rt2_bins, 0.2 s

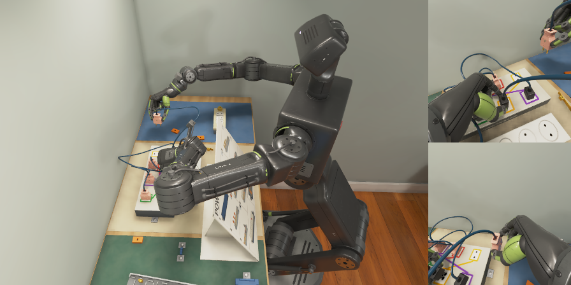R 615 36 962, -17 64 -75, 95 30 4, 17, tips 15 24 124, 15 67 126, 7 45 63, -10 43 55, -22 42 50. L 472 171 890, 16 -36 -92, -91 -40 0, 11, tips 15 -28 124, 16 -63 125, 7 -45 63, -10 -43 56, -22 -41 51. Base. Camera -23 814 1768, 31 -65 -70, -90 -44 1

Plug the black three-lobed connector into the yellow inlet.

0 128 128 128 128 128 128 250 128 128 128 128 128 128 128 128 128 128 128 128 128 128 128 128 129 128 125 127 128 255 128 128 128 128 128 128 128 128 128 128 128 128 128 128 128 128 128 128
